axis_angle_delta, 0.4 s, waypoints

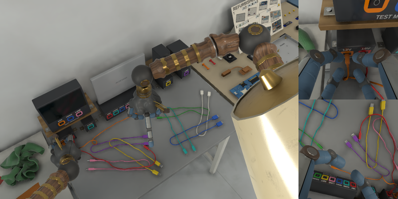R 658 -45 199, 0 0 -100, 43 90 0, 23, tips 0 -22 163, 146 0 157, 0 21 163, -143 0 161. L 833 333 57, 79 -6 -62, 39 -73 56, 32, tips 0 26 179, 26 0 179, 0 -26 179, -30 0 179. Base. Camera 88 262 1184, 52 -30 -80, -55 -83 -5

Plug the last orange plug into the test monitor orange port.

right position: 0.0 0.0 0.0; rotation: 0.25 0.96 -0.13 0.1; gripper: 2.4; index: 0.0 0.0 0.0; middle: 0.0 0.0 0.0; ring: -0.4 0.0 -0.4
left position: -3.3 -1.7 4.1; rotation: -0.99 -0.10 0.03 10.2; gripper: 2.8; thumb: 0.0 -0.2 -0.1; index: -0.3 0.0 -0.1; middle: 0.0 0.2 -0.1; ring: 0.6 0.0 0.0
base: 0.0 0.0 0.0
